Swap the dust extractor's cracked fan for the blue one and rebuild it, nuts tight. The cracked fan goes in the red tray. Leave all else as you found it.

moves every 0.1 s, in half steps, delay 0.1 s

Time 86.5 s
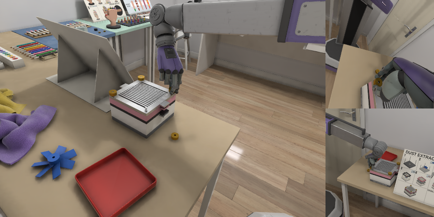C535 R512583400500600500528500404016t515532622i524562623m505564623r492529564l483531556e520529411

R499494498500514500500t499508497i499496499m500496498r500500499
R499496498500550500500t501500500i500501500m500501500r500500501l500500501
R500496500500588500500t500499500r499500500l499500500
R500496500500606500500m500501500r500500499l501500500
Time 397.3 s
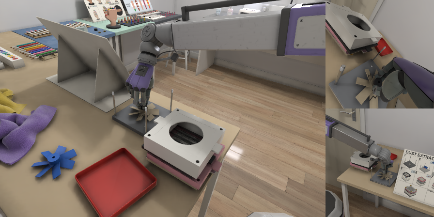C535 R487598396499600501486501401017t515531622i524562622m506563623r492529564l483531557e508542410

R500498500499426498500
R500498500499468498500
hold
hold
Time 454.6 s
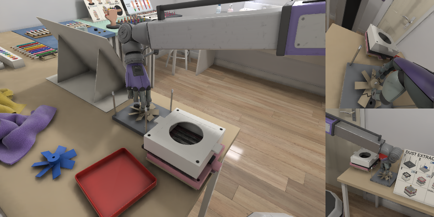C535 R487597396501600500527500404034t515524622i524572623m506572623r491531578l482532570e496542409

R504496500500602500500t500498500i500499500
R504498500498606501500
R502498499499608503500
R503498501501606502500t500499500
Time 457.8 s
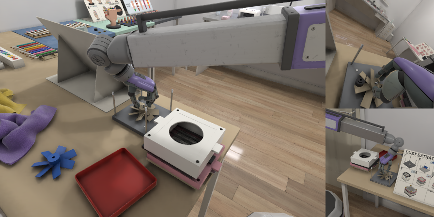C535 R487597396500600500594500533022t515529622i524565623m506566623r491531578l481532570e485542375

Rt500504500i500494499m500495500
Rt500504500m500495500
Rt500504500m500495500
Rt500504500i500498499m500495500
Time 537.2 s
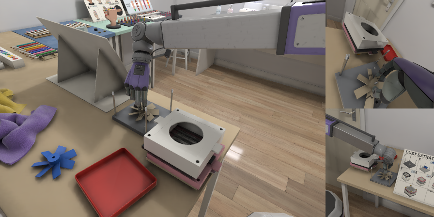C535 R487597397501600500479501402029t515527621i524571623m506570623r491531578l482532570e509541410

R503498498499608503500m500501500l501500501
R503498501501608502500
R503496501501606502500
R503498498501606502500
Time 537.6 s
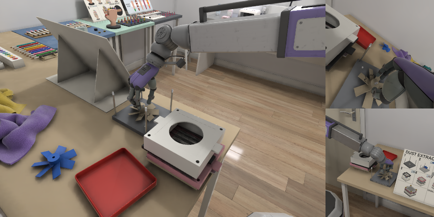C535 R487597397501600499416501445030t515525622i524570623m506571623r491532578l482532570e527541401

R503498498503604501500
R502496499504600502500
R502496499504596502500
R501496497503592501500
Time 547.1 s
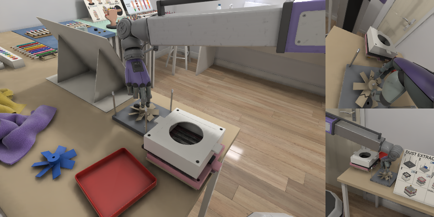C535 R487594396500600500531500405038t515521622i524574623m507573623r491531578l482532570e496539408

R503514501
R502506499
R502502499
hold
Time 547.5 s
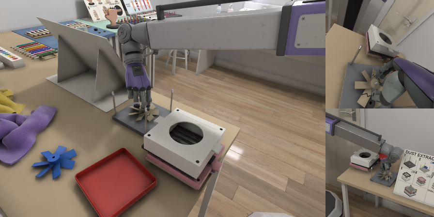C535 R487597396500600500531500405038t515521622i524574623m507573623r491531578l482532570e496542408

R503498501
hold
Rt500502500i500499500m500499500
R502496499500504500500
R502494499500514500500t501508499i499496500m500496499r500500498l501500499
R503496501500548500500t500502500i500498500m500498500r500500499l501500501
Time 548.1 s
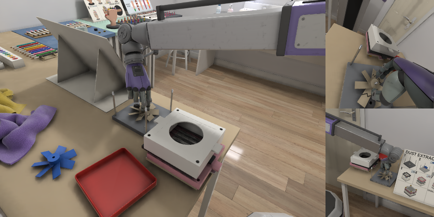C535 R487597396500600500529500404035t515523622i524573623m506573623r491531578l482532570e496541409

R503498501500584500500t500505499i500497499m500497499l501500500
R504498500501602502500t501511497i499494499m500494499r500499496l501499498
R504498500501606502500t500501500i500499500m499500500r499500500l500500501
R503496501499606503500t500505499i500497500m500498500r500500498l500500499
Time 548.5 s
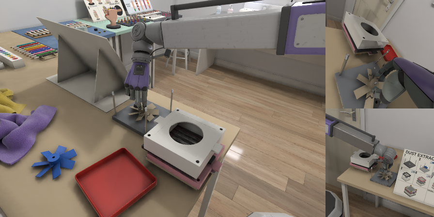C535 R487597396501600501479501402025t516529620i524569622m506569622r491531577l482532569e509541410

R503496501499608503500t499492502i501503501m500504501r500501502l500501502
R503498501501606502500
R503498498501606502500r500500501
R503498498501606502500
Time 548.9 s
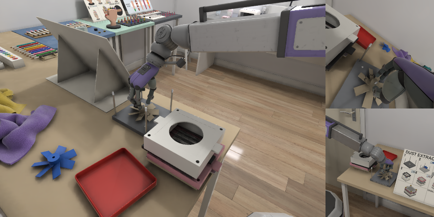C535 R487597397501600500417501445028t515527621i524569623m506570622r491531578l482532570e527541401

R503496498504606502500
R502496499504600502500
R502496499503596501500
R500498500503594501500
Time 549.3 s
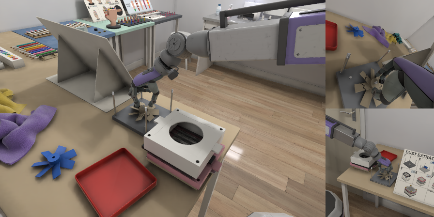C535 R487597397501600499402501517031t515525622i524570623m506571623r491531578l482532570e535540383

R499498498503592501500
R499498498503594501500
R500496500504600500500
R501496502504604500500
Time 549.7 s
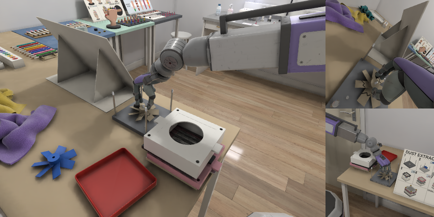C535 R487597396500600498435502576031t515525622i524570623m506571623r491531578l482532570e530540368

R501498502503604498500
R500498500502608499500
R500496500502608499500
R500496500501606497500
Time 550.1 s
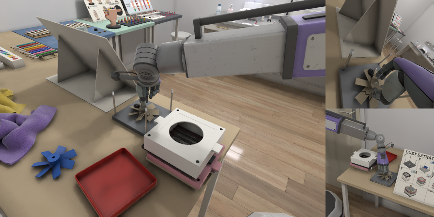C535 R487597396499600499506501600031t515525622i524570623m506571623r491531578l482532570e513540361

R500500500501606497500
R501500502501606497500
R501498502498606497500
R501498502498586497500
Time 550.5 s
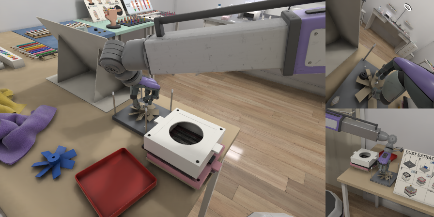C535 R487597396499600501581501559031t515525622i524570623m506571623r491531578l482532570e489541371

R502498499498544497500
R503496501499514498500
R503496501
hold
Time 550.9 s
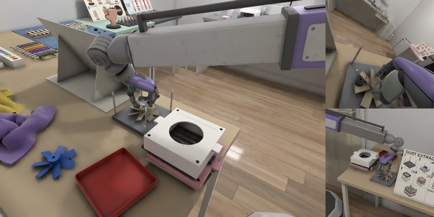C535 R487597396500600500594500533031t515525622i524570623m506571623r491531578l482532570e485542375

Rt500503500i500495500m500497500
Rt500505500i500493500m500496500
Ri500493499m500496500
Rt500504500i500493499m500496500
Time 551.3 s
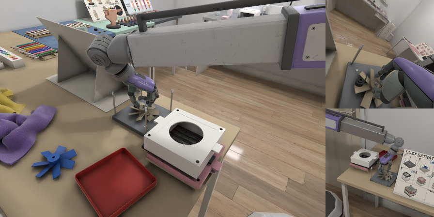C535 R487597396500600500594500533024t515528622i524565623m506568623r491531578l482532570e485542375

Rt500503500i500495499m500496500
Rt500503500m500496500
Rt500504500m500496500
Rt500504500m500496500
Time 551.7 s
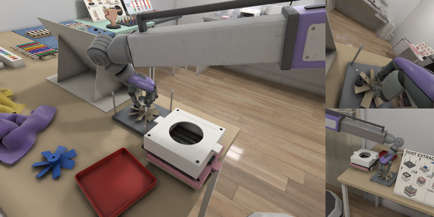C535 R487597396500600500594500533015t515531622i524559622m506563623r491531578l482532570e485542375

Rt500504500m500496500
Rt500504500m500496500
Rt500504500m500496500
Rt500504500m500496500
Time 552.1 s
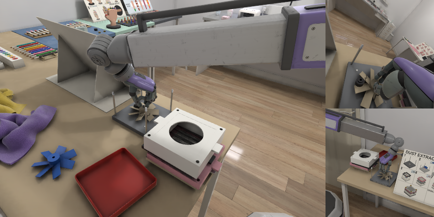C535 R487597396500600500594500533007t515537622i524559622m506558623r491531578l482532570e485542375

Rt500504500i500505501m500495500
Rt500504500m500495500
Rt500501500i499503501m500500499
Rt500507497i499497499m500499498r500499498l501500499
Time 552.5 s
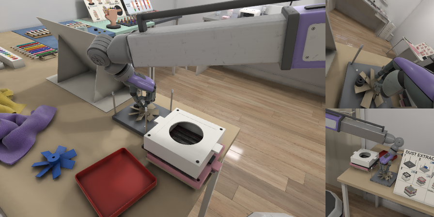C535 R487597396500600500594500533004t515539622i524563623m506553623r491531578l482532570e485542375

Rt501514493i499492498m499495497r500499496l501499496
Rt502519490i499490497m499492496l502499496
Rt502516492i499494498m499494497r500499496l502499496
Rt501508496i500500501m500499499r500499496l501500496
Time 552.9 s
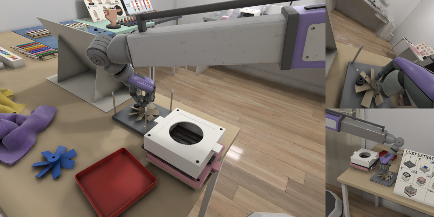C535 R486597396500600500594500533000t516544620i523555621m506550620r491530575l483531566e485542375

Rt500501500i500504502m501502501r500499496l501499496
Rr500499496l500500498
Rr500500497l500500501
Rr500500499
hold
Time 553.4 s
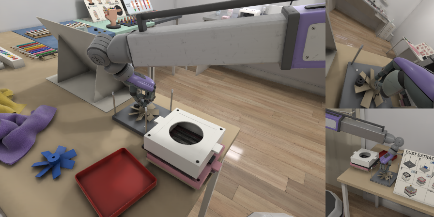C535 R487597396500600500594500533000t516543620i523559622m506552621r492529572l483531563e485541375

Rl500500502
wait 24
R504500500500480500500
R505500501500440500500
R505500501500408500500t500504499i500499500m500499500
R504500500500396500500
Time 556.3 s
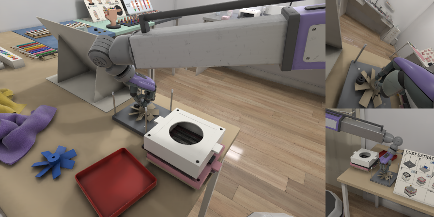C535 R487597396500600500586500551000t516543620i523559622m506552621r492529572l482531564e488541371

R504500500501392502500t499504499
R504500502501392502500
R504500502501392502500
R505500501501392502500
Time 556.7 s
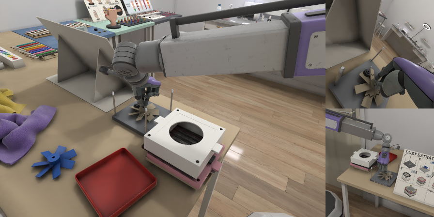C535 R487597396500600499527501596000t517544620i523558622m506550621r492529572l482531564e506540361

R505500501501392502500
R504500502501392502500
R504500502499396503500
R504500502499402503500
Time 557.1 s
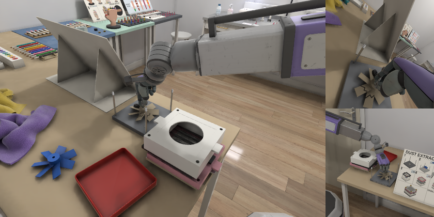C535 R487597396501600500451501587000t518545620i523558622m506550621r492529572l482531564e525540365

R502500503499406503500
R502500503499410503500t498502499m500500501
R500500504499408503500t498503499i500499500
R500500504499402503500t498504498i500498499m500499500
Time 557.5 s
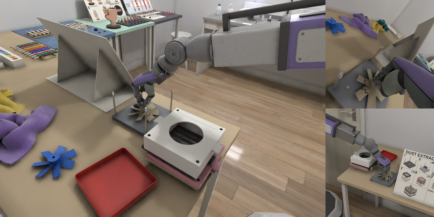C535 R487597396502600500407501536000t518546620i523558622m506549620r492529572l482531564e535540377

R500500504498398501500t498506498i500497499m500499500r500500498l501500500
R499500503497394502500m500499499r500500497l501500499
R499500503497392502500t499507497i500496499m500498499
R499500503498392501500t499508496r500500497l501500498
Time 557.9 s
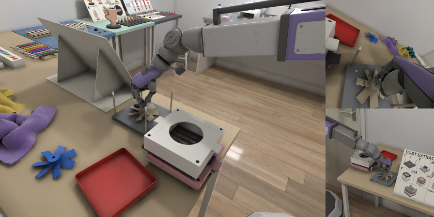C535 R487597396501600501407501464000t518547620i523558622m506548620r492529571l483531563e531540395

R498502501498392501500t499510496i499495499r500500496
R498500501497392499500t499510495m499498499l501500498
R497500499497392499500t499512495i499494499m499498499r500500496
R497500499499392498500t499513494i499494498m499497499l501500499
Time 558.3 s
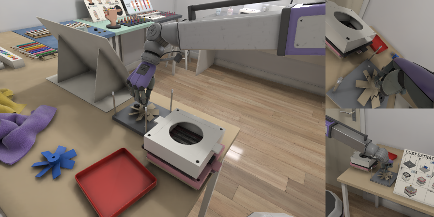C535 R488597397500600501459501409000t519547620i523557622m506547620r492529568l483531560e515541408

R497500499499394498500t499514493i499494498m500497498r500500496l501500499
R498496497499424498500i498493498l500500498
R498492497499464498500
R500484496
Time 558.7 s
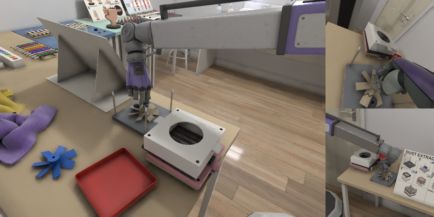C535 R487597397500600500527501404000t519548620i523558622m505544618r492529565l483530558e497541409

R500478496i499493498r499500498
R501478497t500512494m500499500
R503480501t499502499i500498500m500503503r500499497l501500497
R503486501t498496501i501501500m500506503r500500498l501501499
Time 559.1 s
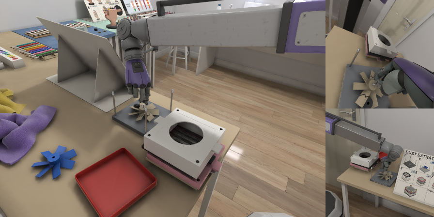C535 R487594396500600500532500405000t517549619i523557622m505544618r492529564l482531557e496538408

Rm500505503r500501501l501501503
Rr499501504l501500506
Rr499501505l501500506
hold
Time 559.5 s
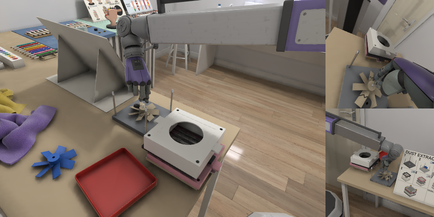C535 R487592396500600500531500405000t517547619i524559622m505546620r492529565l483531558e496537408

Rt498495501i500502500m501507502r500500503l501500503
Rt497485502i500508501m501517503r500500503l501500505
Rt497476502i500513501m501525503r500501503l500501508
Rt498477502i500513501m500522502r499501503l499502507
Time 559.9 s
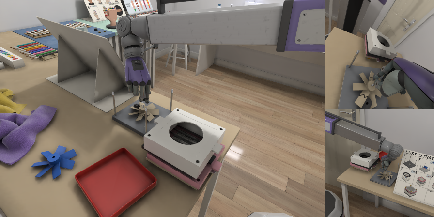C535 R487592396500600500531500405000t517543620i524561623m506552621r492530570l483531562e496537408

Rt500486501i500508500r499501503
Rr499501503l500501502
Rt500499500l501501502
Rr500500502
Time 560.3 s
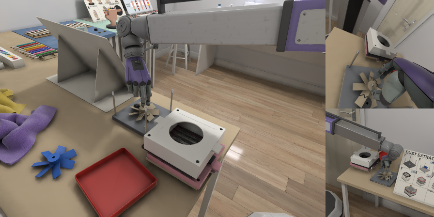C535 R487592396500600500531500405037t515521622i524573623m506573623r491531576l481532569e496537408

hold
Rl501500501
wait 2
R502506499
R502512499
R503518501
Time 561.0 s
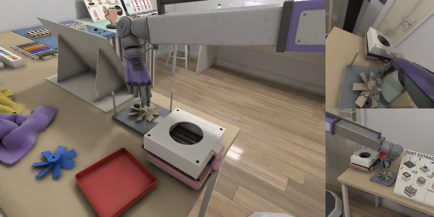C535 R487593396500600500531500405037t515521622i524574623m506574623r491532578l482532570e496538408

R503518501
R503514501
R502508499
hold
